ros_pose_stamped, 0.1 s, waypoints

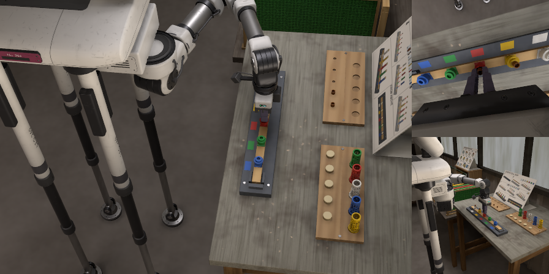R 548 5 953, 0 0 -100, -2 100 0, 11. Base. Camera 683 -1177 2352, -16 60 -78, 98 18 -7
pose: {position: {x: 0.5485, y: 0.0046, z: 0.9532}, orientation: {x: 0.010, y: -1.000, z: -0.001, w: 0.001}}
gripper: {position: 0.0114}
base: {forward: 0.0000, left: 0.0000, turn_left: 0.000}

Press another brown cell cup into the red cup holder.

pose: {position: {x: 0.5485, y: 0.0046, z: 0.9512}, orientation: {x: 0.010, y: -1.000, z: -0.001, w: 0.001}}
gripper: {position: 0.0244}
base: {forward: 0.0001, left: 0.0000, turn_left: 0.000}
